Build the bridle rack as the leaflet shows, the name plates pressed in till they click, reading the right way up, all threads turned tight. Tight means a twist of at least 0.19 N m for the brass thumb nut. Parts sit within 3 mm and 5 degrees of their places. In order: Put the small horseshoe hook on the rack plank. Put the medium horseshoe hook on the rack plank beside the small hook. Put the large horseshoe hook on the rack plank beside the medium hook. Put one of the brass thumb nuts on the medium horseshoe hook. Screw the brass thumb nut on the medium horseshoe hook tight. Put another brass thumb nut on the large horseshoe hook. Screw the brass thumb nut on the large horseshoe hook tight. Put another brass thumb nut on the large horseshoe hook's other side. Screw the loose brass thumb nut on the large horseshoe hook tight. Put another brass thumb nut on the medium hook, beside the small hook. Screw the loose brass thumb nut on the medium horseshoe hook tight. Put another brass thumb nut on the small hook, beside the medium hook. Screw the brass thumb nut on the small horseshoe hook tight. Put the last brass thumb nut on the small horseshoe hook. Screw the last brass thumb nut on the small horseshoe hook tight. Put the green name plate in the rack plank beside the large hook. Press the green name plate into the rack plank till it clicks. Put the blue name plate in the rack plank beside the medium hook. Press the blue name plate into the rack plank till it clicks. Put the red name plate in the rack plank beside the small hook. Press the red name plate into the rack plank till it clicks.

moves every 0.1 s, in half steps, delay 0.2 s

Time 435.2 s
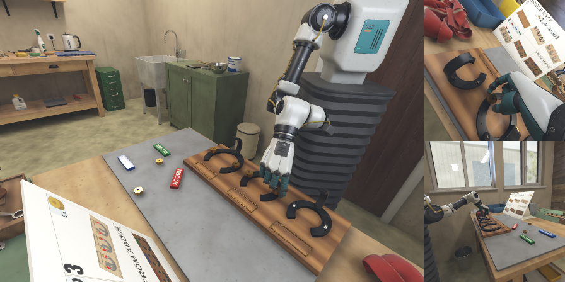C530 R553599356500600500459500409006t499532625i530563626m506545570r490541563l478541556e579569455

Rt509505500i495493498
Ri495493497
Rt510505498i494493497
Rt511506498i494493497
Rt512506497i494493497
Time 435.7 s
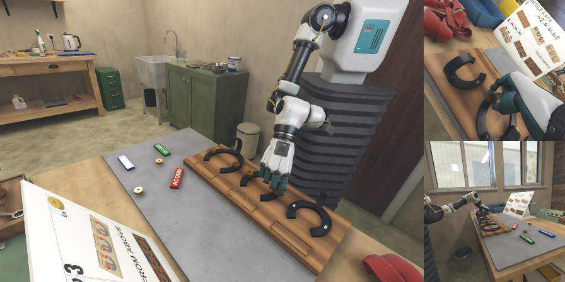C530 R553598356500600500459500409002t502536624i526560626m506545570r490541563l478541556e579569455

Rt512507498i494492497
Rt511509497i495491497
Rt509510497
Rt504500500i498500500
Rt502497500i499502500
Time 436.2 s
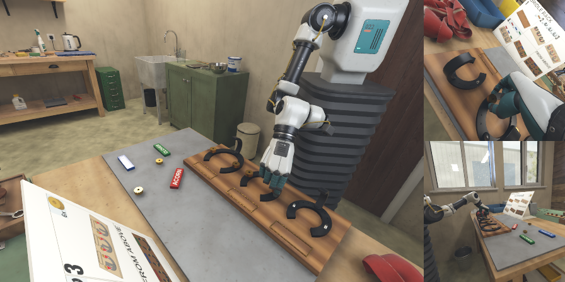C530 R552599356500600500459500409009t512531624i516565625m506545570r490541563l478541556e579569455

Rt502496500i500504500
Rt499497499i502503499
Rt492499500i508500500
Rt486504500i513496500
Rt485507500i513493500
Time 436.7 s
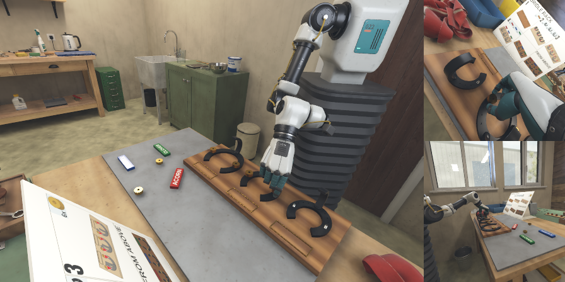C530 R553599356500600500459500409014t514527624i516568625m506545570r490541563l478541556e579569455

Rt491509500i507492500
Rt500509499i500491499
Rt507510499i495490498
Rt509510498i494490497
Rt508505500i495493498
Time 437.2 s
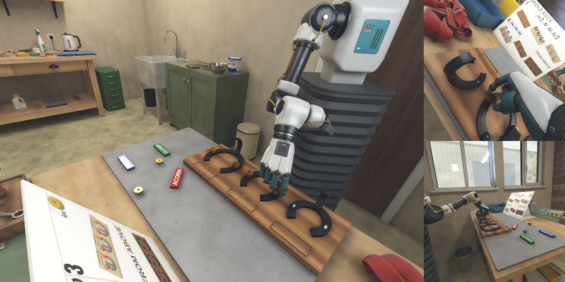C530 R553599356500600500459500409000t500537624i529559625m506545570r490541563l478541556e579569455

Rt509504500i496494498
Rt509505499i495494497
Rt510505498i494494497
Rt511506498i494494497
Rt511507497i494493497
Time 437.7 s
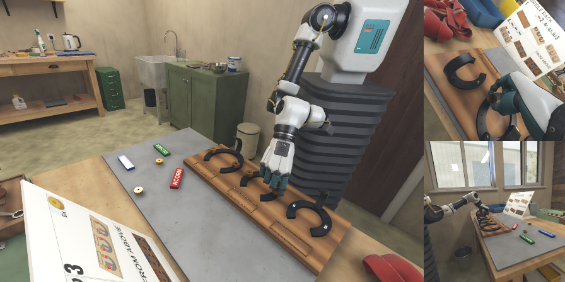C530 R553598356500600500459500409003t504535624i525561626m506545570r490541563l478541556e579569455

Rt510508497i495492497
Rt510509497
hold
Rt503499500i499502500
Rt502496500i499505500
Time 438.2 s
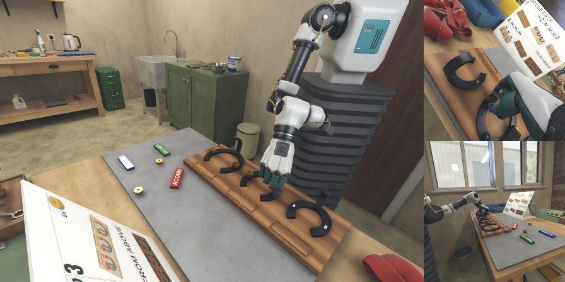C530 R552599356500600500459500409009t513531624i516564625m506545570r490541563l478541556e579569455

Rt500496500
Rt494498500i505502500
Rt488502500i511497500
Rt485506500i514493500
Rt489508500i510492500
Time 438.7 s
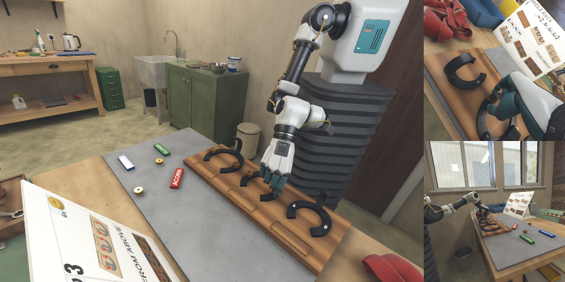C530 R553598356500600500459500409015t512527624i518569625m506545570r490541563l478541556e579569455

Rt497509499i503492499
Rt505510499i497491498
Rt508510498i494490497
Rt509506500i495493498
hold
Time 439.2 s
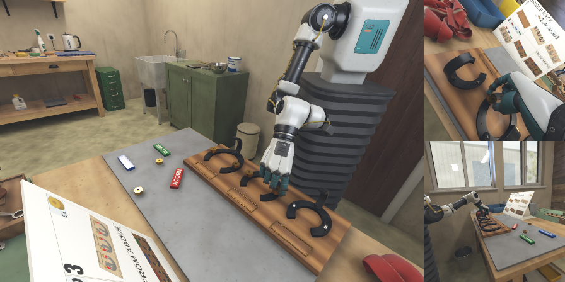C530 R553599356500600500459500409000t501537624i529559625m506545570r490541563l478541556e579569455

Rt509505499i495494498
Rt510505498i495494497
Rt511505498i494494497
Rt511507498i494493497
Rt511508497i494492497
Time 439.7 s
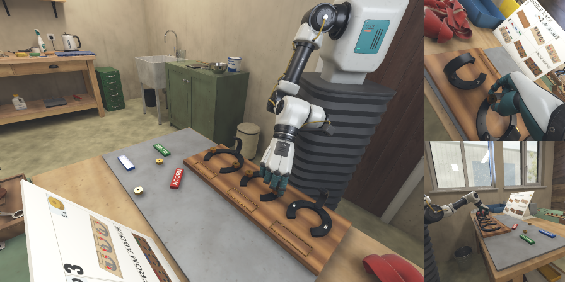C530 R553599356500600500459500409004t504534624i524561625m506545570r490541563l478541556e579569455

Rt510509497i495491497
Rt509510497
Rt504500500i498501500
Rt503497500i499504500
Rt501496500i499504500
